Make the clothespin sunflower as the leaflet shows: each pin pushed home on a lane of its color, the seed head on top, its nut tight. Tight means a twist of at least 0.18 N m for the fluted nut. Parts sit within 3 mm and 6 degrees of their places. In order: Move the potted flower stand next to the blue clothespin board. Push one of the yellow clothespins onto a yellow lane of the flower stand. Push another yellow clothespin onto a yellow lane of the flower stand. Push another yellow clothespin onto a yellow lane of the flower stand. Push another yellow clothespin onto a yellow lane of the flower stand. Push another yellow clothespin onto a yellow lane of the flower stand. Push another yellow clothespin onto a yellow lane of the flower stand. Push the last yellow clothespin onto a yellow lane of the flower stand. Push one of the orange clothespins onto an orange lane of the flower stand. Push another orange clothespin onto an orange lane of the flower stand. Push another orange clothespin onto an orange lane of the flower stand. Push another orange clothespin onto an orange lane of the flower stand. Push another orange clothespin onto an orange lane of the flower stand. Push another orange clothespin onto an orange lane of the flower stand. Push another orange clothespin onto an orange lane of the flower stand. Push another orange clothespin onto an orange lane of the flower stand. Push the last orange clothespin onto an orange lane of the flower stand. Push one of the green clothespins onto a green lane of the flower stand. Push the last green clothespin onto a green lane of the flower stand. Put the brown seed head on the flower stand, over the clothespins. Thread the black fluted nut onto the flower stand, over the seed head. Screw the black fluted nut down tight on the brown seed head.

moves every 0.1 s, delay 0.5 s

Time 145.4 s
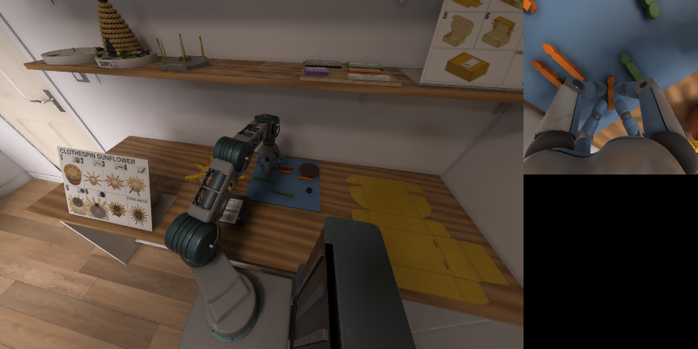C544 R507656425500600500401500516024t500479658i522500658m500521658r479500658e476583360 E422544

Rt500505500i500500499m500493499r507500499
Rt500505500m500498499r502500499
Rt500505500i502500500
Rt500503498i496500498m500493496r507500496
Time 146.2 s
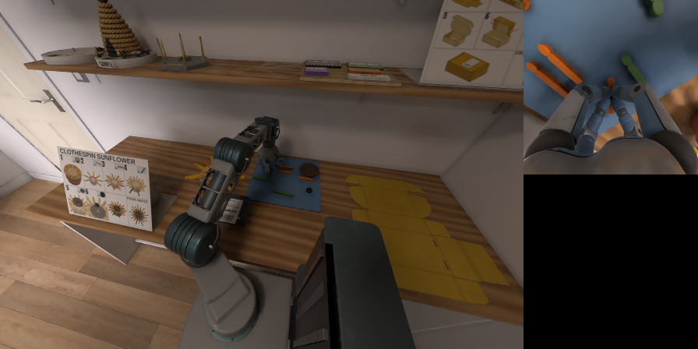C544 R507658425500600500401500516006t500489659i514500657m500514659r487500659e476584361 E422544

Rr522500487
R499500500
R499491500
R497479499500501500500
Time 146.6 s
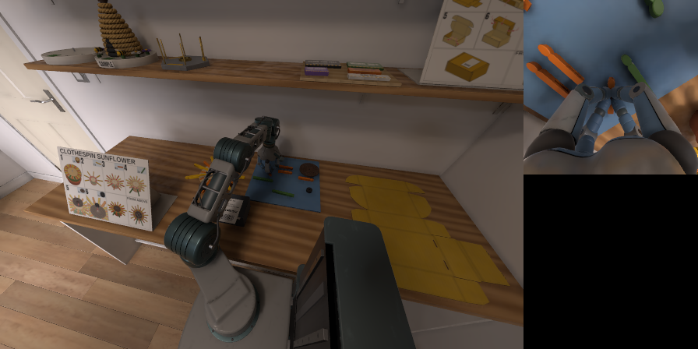C544 R507658425500600501401500516005t500489658i512500657m500514659r487500659e476584361 E422544

R487466497500506500500
R474459496500514500500
R460461494500527500500
R452468492499537500500e469489486
R448477491499542500500
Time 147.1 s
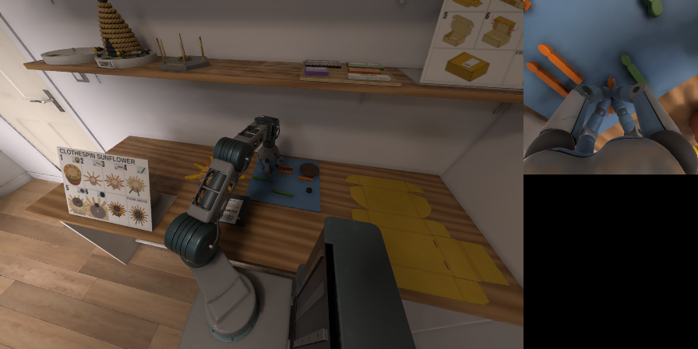C544 R507657425500600500401500516005t500490658i512500657m500514659r488500659e476583360 E422544

R445484492500544500500
R443490491500545500500
R442494490500544500500
R442498491500544500500
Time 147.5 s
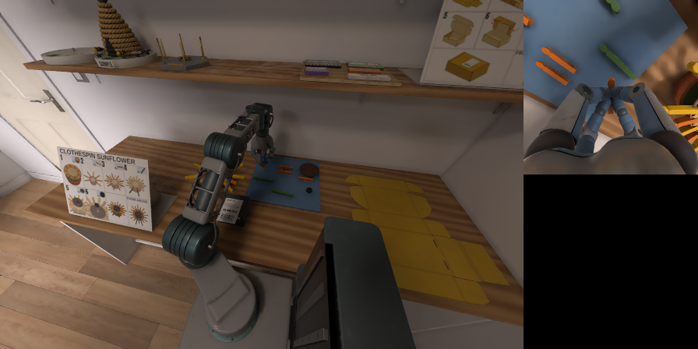C544 R497641424500600501407500538005t500490658i512500657m500514659r488500659e470576356 E422544

R443500491500544500500
R442501491500544499500
R442501491499544499500
R442501490500543500500
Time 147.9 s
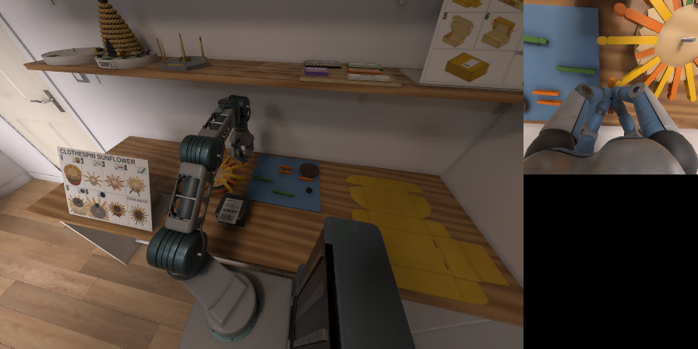C544 R473633420501600501449500586005t500490658i512500657m500514659r488500659e455575350 E422544

R442501490500543500500
R442501490500538499500
R448501492500531499500
R458505493500520500500
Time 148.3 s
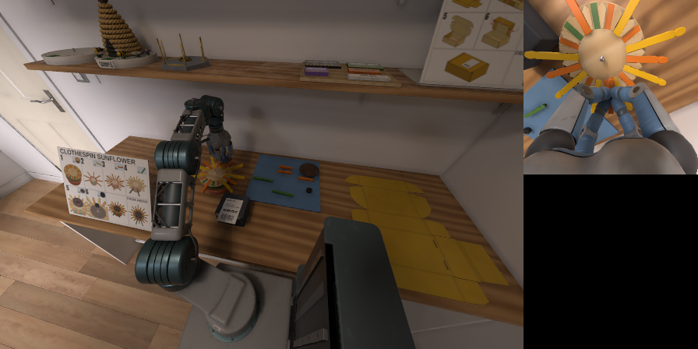C544 R448633416501600501513499599005t500490658i512500657m500514659r488500659e439575346 E422544

R469510495500509501500
R482516498
R493517499
R499511500500500500500
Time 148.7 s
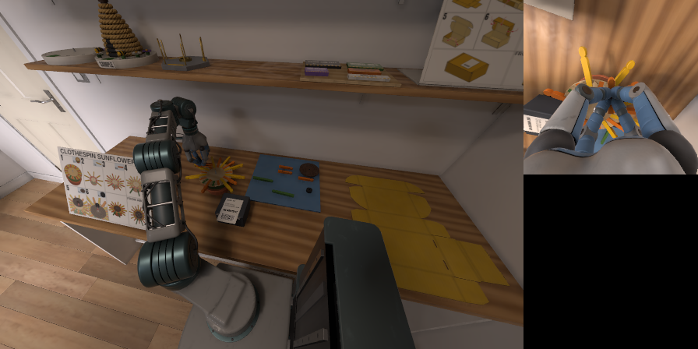C544 R423633412502600500569499573005t500490658i512500657m500514659r488500659e426575345 E422544

R501504500
R501500500
R500500500501500500500
hold
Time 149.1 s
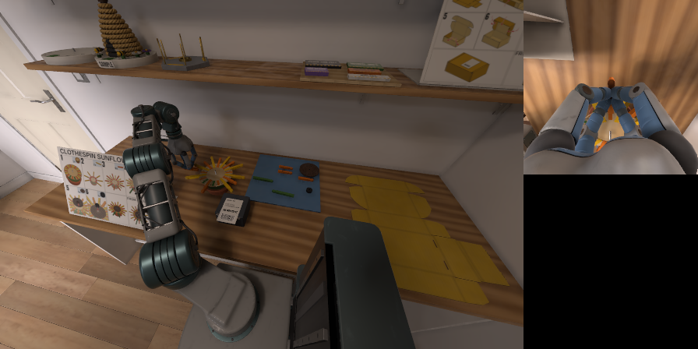C544 R409637410502600499581499558005t500490658i512500657m500514659r488500659e419579345 E422544

hold
R502499500t500511493i483500490m500478488r521500488
R504499499499500501500t500509495i486500492m500481490r518500490
R507500499t500507496i488500494m500483492r516500492
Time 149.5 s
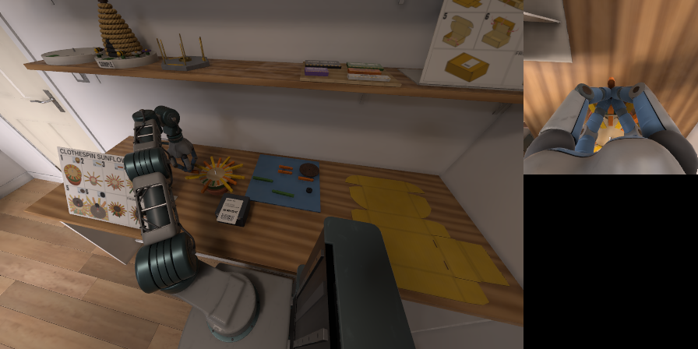C544 R409640409502600499581499558005t500490658i512500657m500514659r488500659e418582345 E422544

R509500499i490500494m500485492r514500492
R511500498t500506497i491500495m500486493r513500493
R512500497t500505497i492500496m500487493r512500494
R513500497
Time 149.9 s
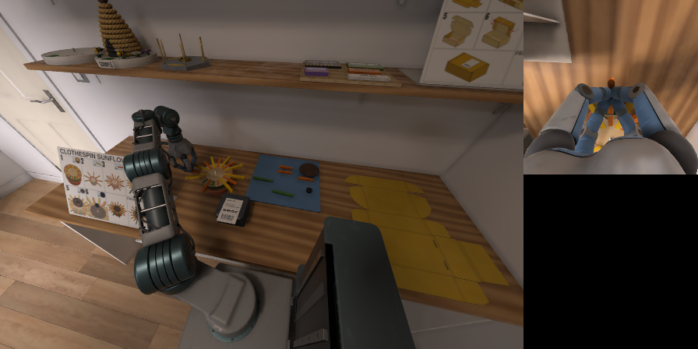C544 R409640409502600500581498558005t500489658i512500657m500514659r488500659e417583345 E422544

R513500497m500488494
R512500498i493500497r511500495
R510500498t500504498
R507500499
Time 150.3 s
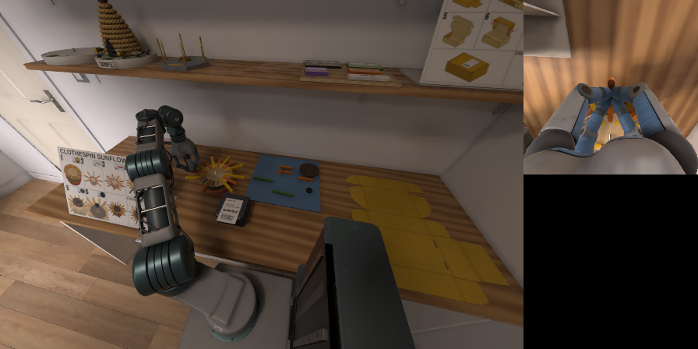C544 R413640409501600499581500558005t500489657i512500657m500514660r488500659e419583345 E422544

R504500499r510500495
hold
Rm500489495
hold
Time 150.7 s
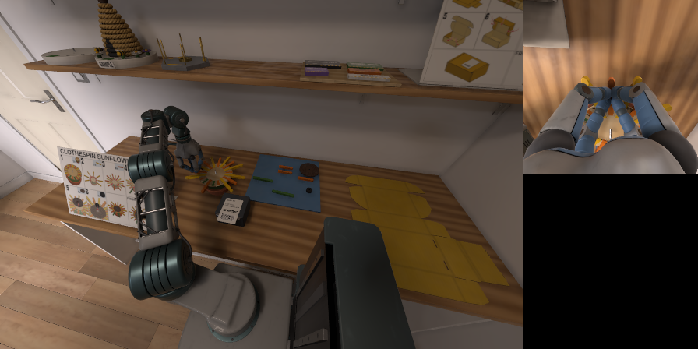C544 R418640408501600499581500558005t500489657i512500657m500514660r488500659e421583344 E422544

hold
R500499500t500503498i495500497m500491495r508500495
R500497500t500496500i502500499m500498497r501500497
R503490501t500490500i509500500m500507498r492500498
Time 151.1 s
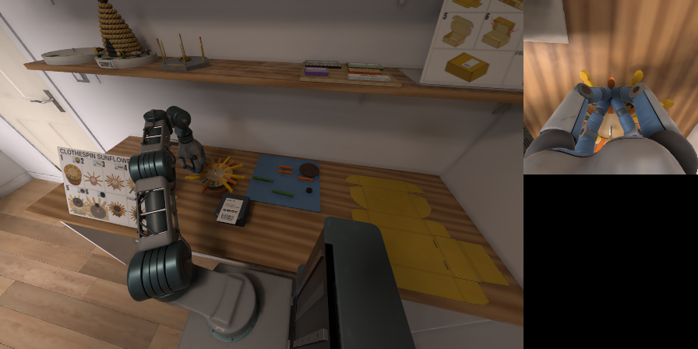C544 R420640407501600499581500558005t500489657i512500657m500514660r488500659e422583343 E422544

R509483502t500488500i511500500m500510498r489500498
R525483506r489500500
R541487510500501500500r494500500
R554492513
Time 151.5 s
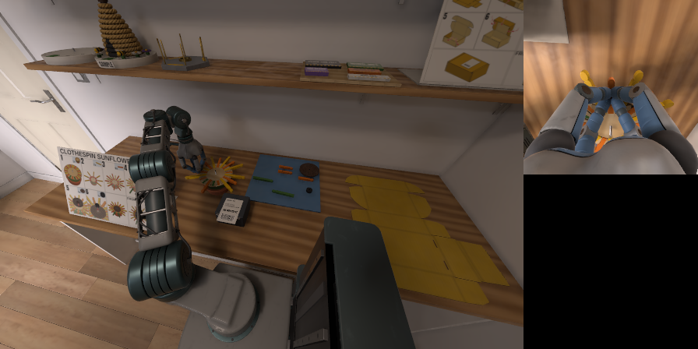C544 R420640407501600499581500558005t500489657i512500657m500514660r487500659e422583343 E422544

R560496514500501500500
R561499515500502500500
R561502515
R561504515501502501500
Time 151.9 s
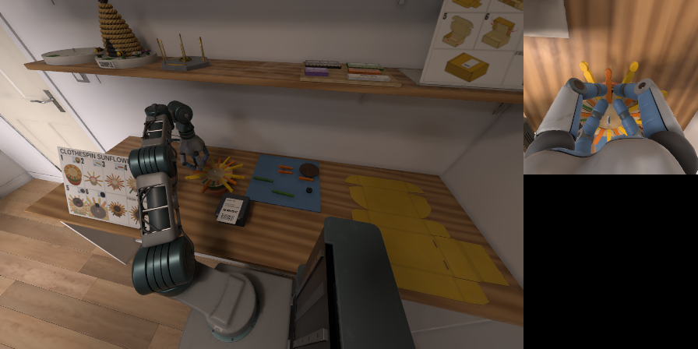C544 R425635409501600499581499558024t500478657i521500657m500521657r479500657e426577344 E422544

R561505515501502501500
R562507515500502500500
R561509515500502500500
R561510515
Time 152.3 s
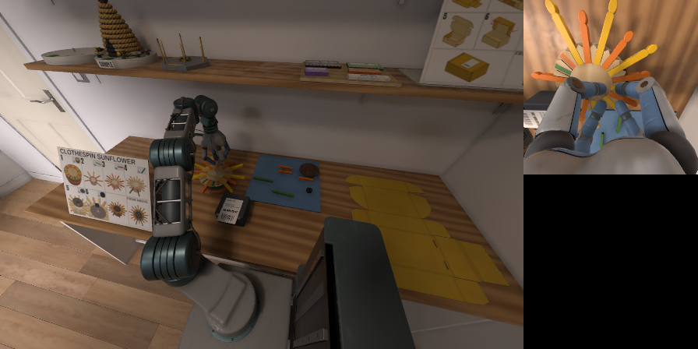C544 R450633415501600499583499556028t500477657i523500657m500524657r477500657e439575350 E422544

R560511515501501500500
R560513515501502500500
R560514515501502500500
R560516514501502500500
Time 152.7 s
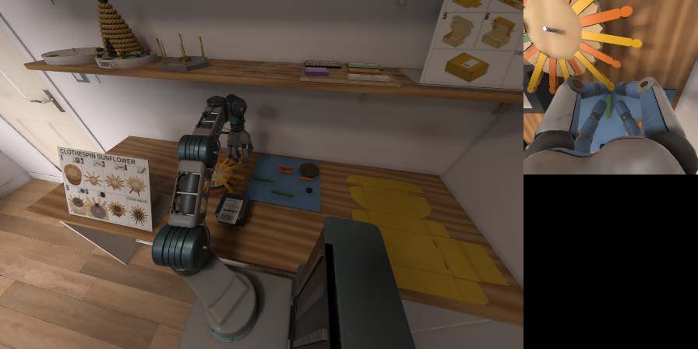C544 R476635421501600499584500554028t500477657i523500657m500524657r477500657e454577358 E422544

R558518514
R550520513501501500500
R542520511
R528518508
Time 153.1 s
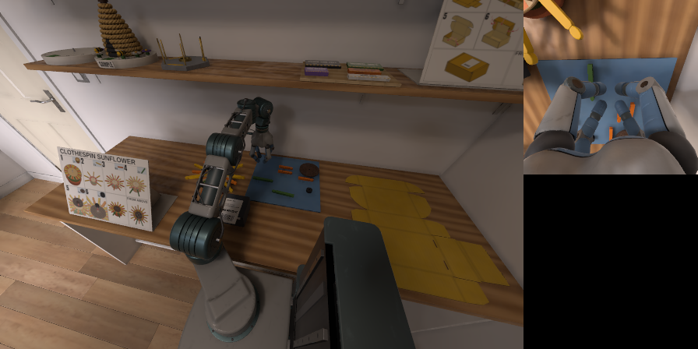C544 R503640427500600499585500552028t500477657i523500657m500524657r477500657e472582366 E422544

R515515505
R505508503
R501502502501500500500
hold
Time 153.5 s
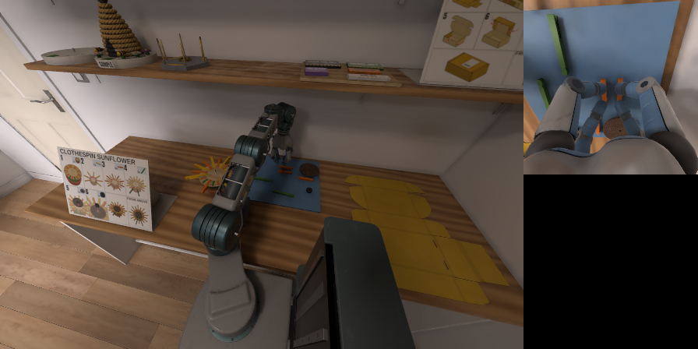C544 R527648433500600498587501550028t500477657i523500657m500524657r477500657e492589373 E422544

hold
R499507500501501500500t500504500i496500500m500495500r504500500
R499513499
R500512499t500504500r504500500
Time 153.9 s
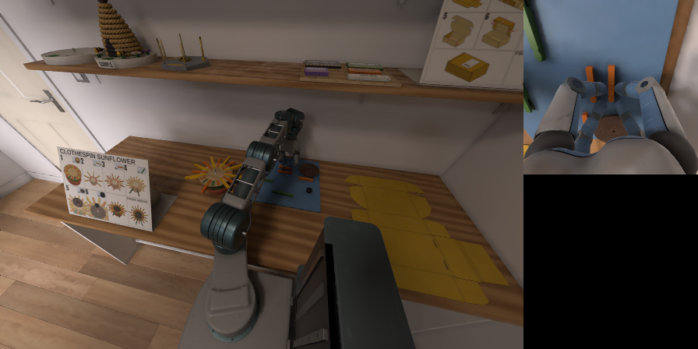C544 R535654435500600499587500550028t500477657i523500657m500524657r477500657e499596375 E422544

R501506499t500504500i496500500m500495500r504500500
Rt500504500i496500500m500495500r504500500
Rt500504500i496500500r504500500
Rt500504500i496500500m500495500r504500500
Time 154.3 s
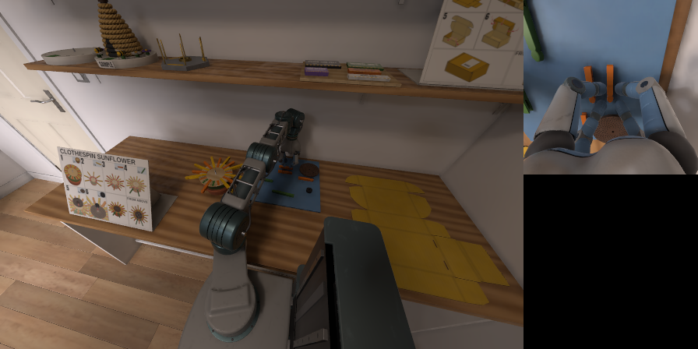C544 R535655435500600500587500549027t500477657i523500657m500523657r477500657e499599375 E422544

R499500500t500504500i496500500m500495500r504500500
Rt500504500i496500500m500495500r504500500
Ri496500500m500495500r505500500
R500500500t500499500i501500500m500494500r505500500
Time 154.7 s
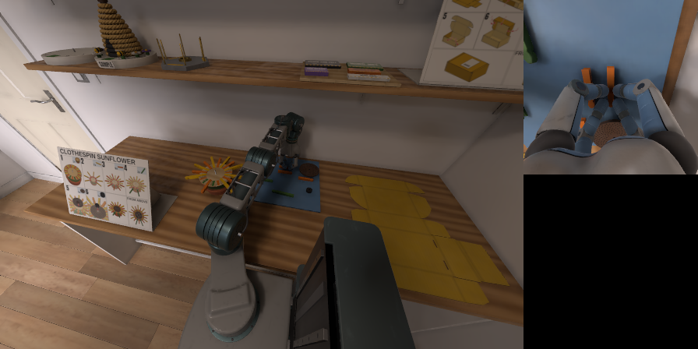C544 R535659435500600500587500549015t500483657i518500657m500517657r482500657e498603375 E422544

Rr505500500
Rm500494499r506500499
Rt500504498i495500498m500494496r505500497
Rt500509496i487500494m500487492r512500493
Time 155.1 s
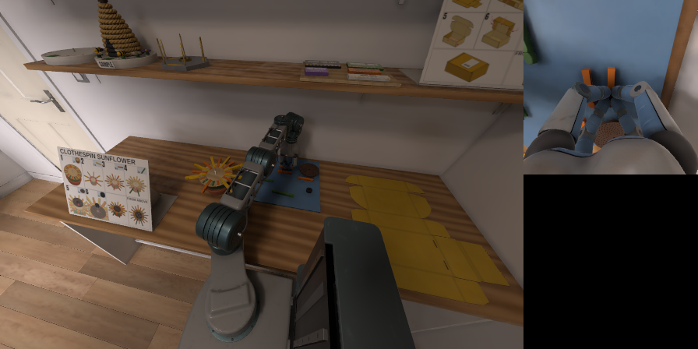C544 R535658435500600500587500549007t500486658i514500657m500512658r486500657e498603375 E422544

Rt500512494i481500491m500481488r518500489
Rt500513493i480500489m500479487r520500488
hold
hold
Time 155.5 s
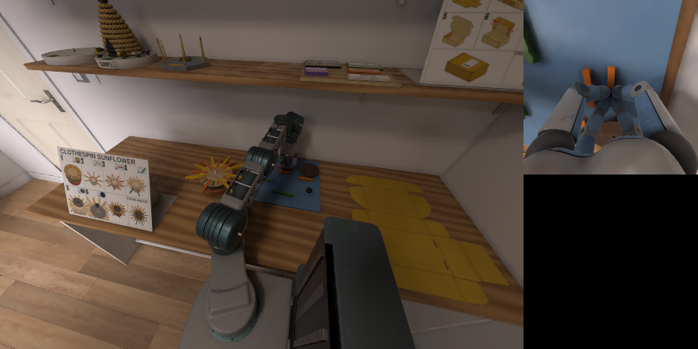C544 R535658435500600500587500549005t500486657i514500657m500510659r488500659e498602375 E422544

hold
R499491500
R495479498500499500500
R480470492500493500500t500509495i486500492m500485491r514500491
R463469485500484500500
R454474483500472500500t500510495i485500492m500484491r515500491
R455481482500462500500t500511495i483500491m500482490r517500491
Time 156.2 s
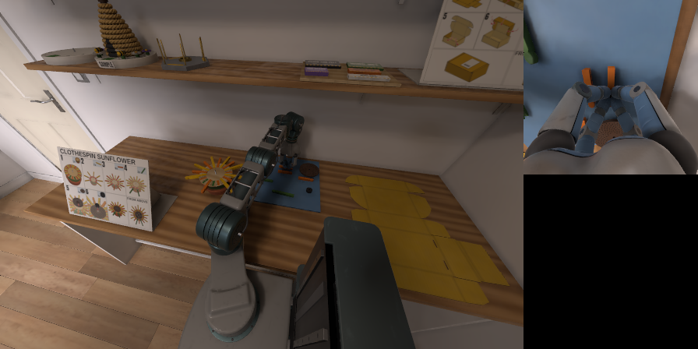C544 R535658435500600500587500549005t500486657i514500658m500510659r489500658e498602375 E422544

R457487482499456499500t500512494i481500490m500480488r519500489
R457489482499454499500t500513494i481500489m500479488
R457490482499453500500t500513493r520500488
R459491483499454500500
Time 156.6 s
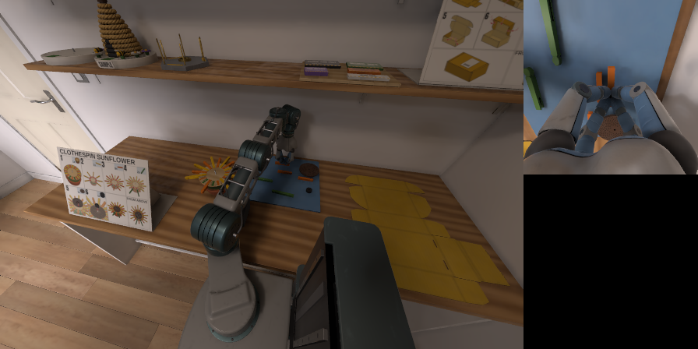C544 R527647432500600501581500559005t500486657i514500658m500510658r488500658e490592372 E422544

R458491483499454500500e472489479
R458491483499454500500e473496477
R457492483499454500500
R458492482499454500500
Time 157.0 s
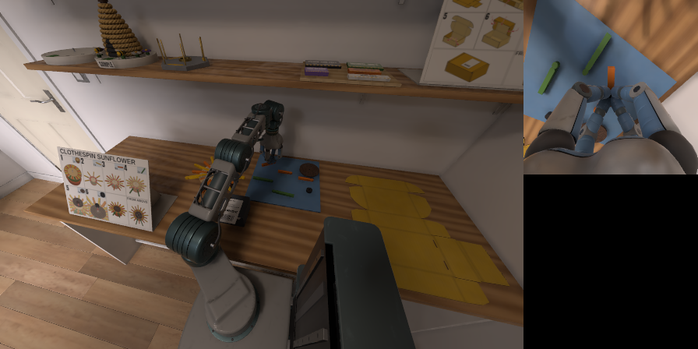C544 R508641425500600501532499595005t500487657i514500658m500510658r489500658e475585361 E422544

R458491483500454500500
R457492483499454500500
R457493483499455500500
R458495483499455500500
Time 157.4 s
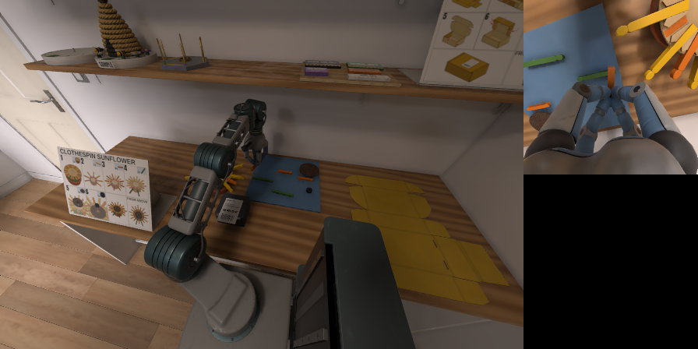C544 R490637417500600501463499593005t500487658i514500658m500510659r489500658e463583351 E422544

R458495483499454500500
R458494483500454500500
R458495483500455500500
R458496483499455500500
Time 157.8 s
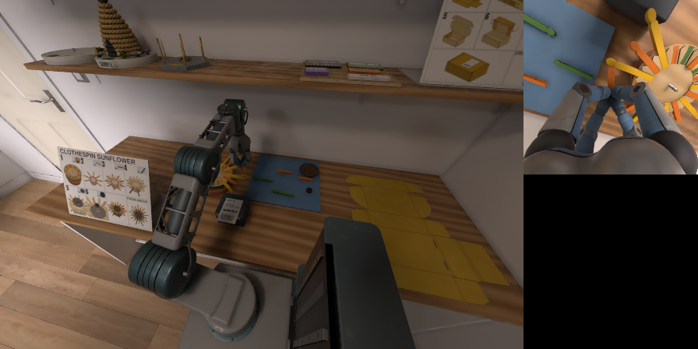C544 R472633410500600500412500547005t500487658i514500658m500510659r489500658e454578341 E422544

R457497483498454500500
R457497483499454500500
R454499481499457500500
R451504480499461500500
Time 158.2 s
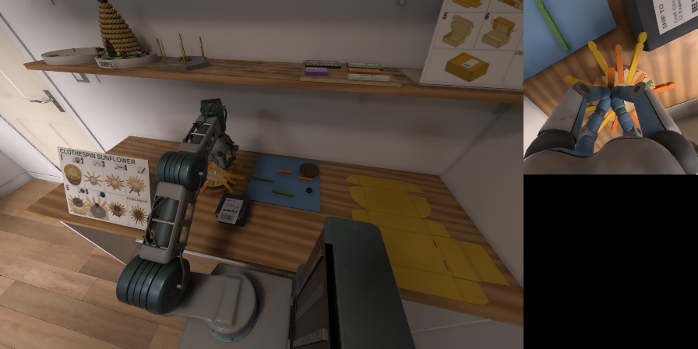C544 R453630403501600500402501480005t500487658i514500658m500510659r489500658e447576333 E422544

R455515482499473501500
R464524486499486501500
R479526491500495500500t500511494i483500490m500482489r517500490
R491522496500499500500t500509495i486500492m500485491r514500492
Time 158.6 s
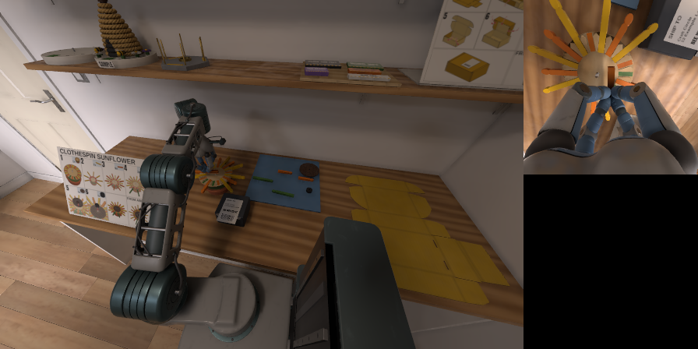C544 R435629395502600501438502422005t500487658i514500658m500510659r489500658e441574328 E422544

R499513499
hold
hold
R499499500
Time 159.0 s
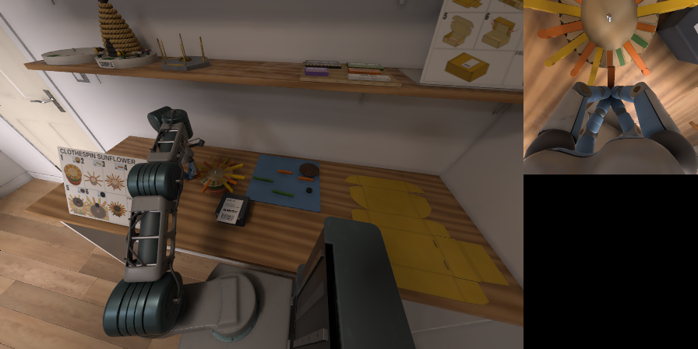C544 R416634388502600500475501403005t500487657i514500658m500510659r489500658e434579325 E422544

R499500500
hold
hold
R501500500t500508497i488500494m500487493r512500494
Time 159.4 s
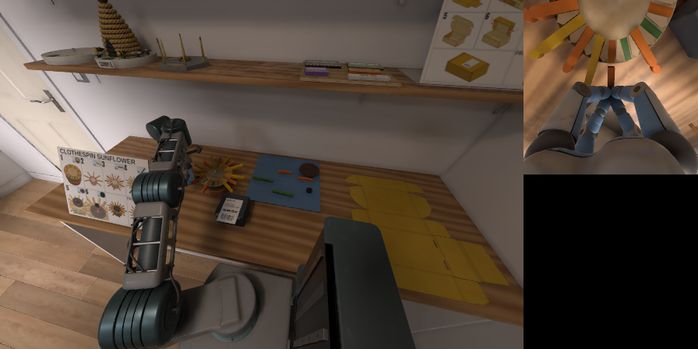C544 R414640387502600500476501403005t500487657i514500658m500510659r489500658e433585325 E422544

R502500501t500507497i490500495m500489494r510500495
R504499502t500506498i491500496m500490495r509500496
R506499504t500505497i492500496m500491495r508500496
R509500505t500505498
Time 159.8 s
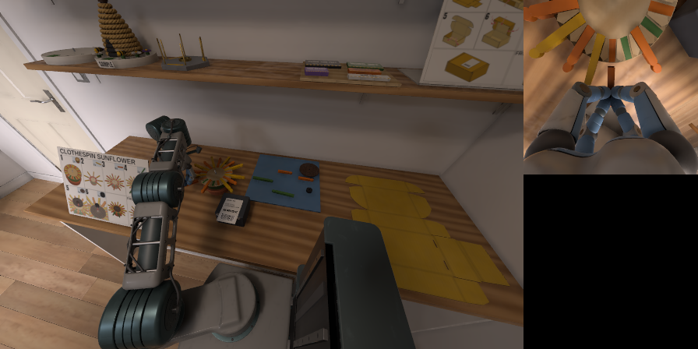C544 R413640387502600500476501403005t500487657i514500658m500510659r489500658e433585325 E422544

R511501506t500504498i493500497m500492496r507500497
R512500507r506500497
R512500507i494500497
R510500506m500493496
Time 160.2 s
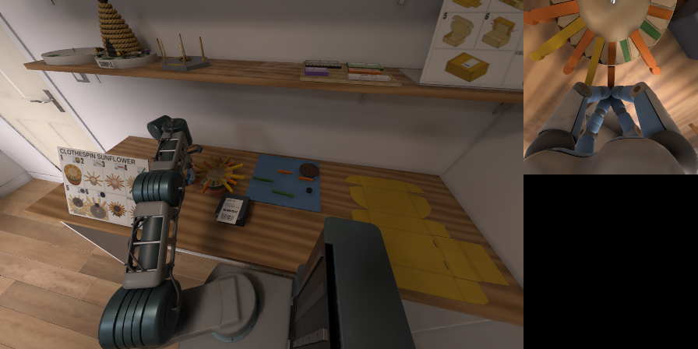C544 R415640387502600500476501403005t500487658i514500658m500510659r489500658e433585325 E422544

R509500505
R506500503
R503500502
R501500501
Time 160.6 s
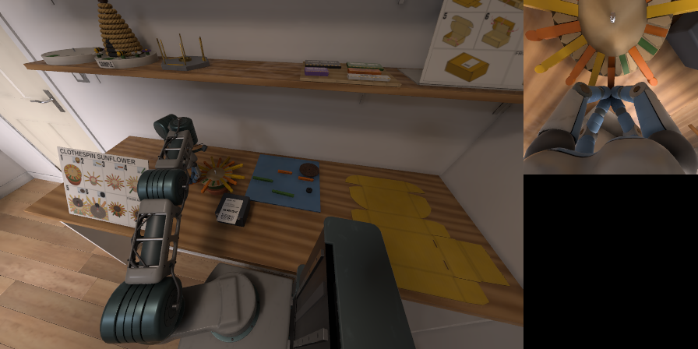C544 R419640390502600500476501403005t500487658i514500658m500511659r489500658e435585327 E422544

hold
hold
R500499500t500503498i495500497m500494497r505500497
R501497500t500498499i501500498m500502498r498500498
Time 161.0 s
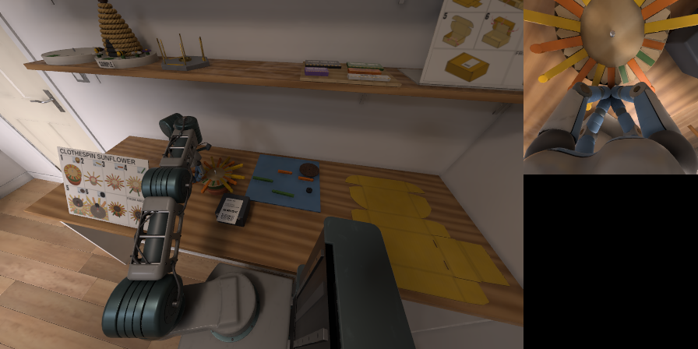C544 R423640392502600500476501403005t500487658i514500658m500511658r489500658e437585329 E422544

R504490501t500492500i507500499m500510499r490500499
R511482503t500490500i510500500m500513499r488500500
R529482509500502501500
R547487515500505501500t500496500
R560493519500510500500
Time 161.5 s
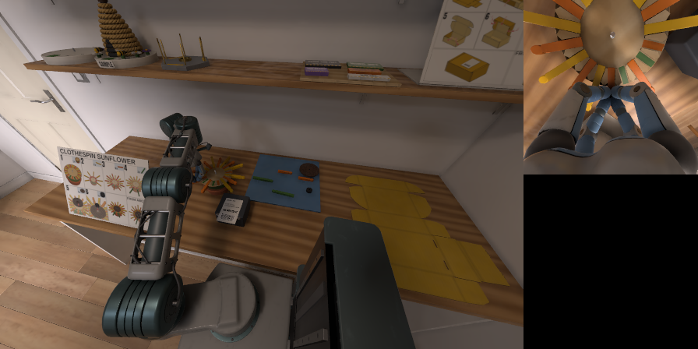C544 R423640392502600500476501403005t500486658i514500658m500511658r489500658e437585329 E422544

R564498520500514500500
R565501520500515500500
R565503520500515500500
R564506520501516500500
